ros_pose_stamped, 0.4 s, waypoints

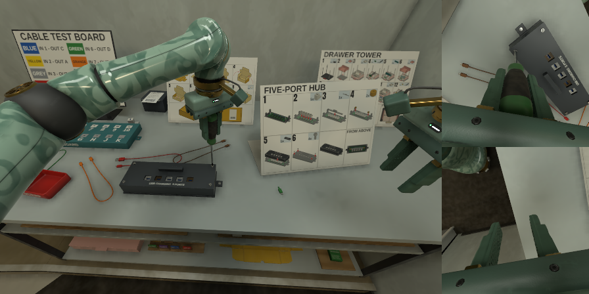R 376 -314 230, 0 -1 -100, 100 -1 0, 39. L 539 49 192, 1 1 -100, -62 78 0, 29. Base. Camera 170 4 475, 74 4 -68, 5 -100 0
right_pose: {position: {x: 0.3764, y: -0.3139, z: 0.2298}, orientation: {x: 0.710, y: 0.704, z: -0.002, w: 0.002}}
right_gripper: {position: 0.0395}
left_pose: {position: {x: 0.5387, y: 0.0486, z: 0.1917}, orientation: {x: -0.329, y: 0.944, z: 0.004, w: 0.007}}
left_gripper: {position: 0.0287}
base: {forward: 0.0000, left: 0.0000, turn_left: 0.000}

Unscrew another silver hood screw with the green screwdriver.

right_pose: {position: {x: 0.3771, y: -0.3140, z: 0.2296}, orientation: {x: 0.710, y: 0.704, z: -0.002, w: 0.001}}
left_pose: {position: {x: 0.5384, y: 0.0487, z: 0.1882}, orientation: {x: -0.719, y: 0.695, z: 0.001, w: 0.004}}
left_gripper: {position: 0.0190}
base: {forward: -0.0001, left: 0.0000, turn_left: 0.000}
